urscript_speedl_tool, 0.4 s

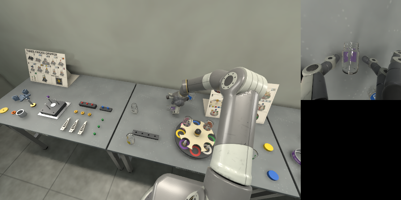R 184 818 652, -18 97 17, 1 -17 99, 67, tips 0 -46 176, 30 122 159, 0 45 178, -30 124 157. Base. Camera 855, 0 75 66, 100 0 0

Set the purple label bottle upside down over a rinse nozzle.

speedl(in_tool([-0.054, 0.001, -0.002, 0.00, 1.02, 0.03]), a=5)
rq_move(140)
set_thumb([0.000, 0.000, 0.000])
set_index([0.000, 0.000, 0.000])
set_middle([0.000, 0.000, 0.000])
set_ring([0.000, 0.000, 0.000])
set_base([0.000, 0.000, 0.000])
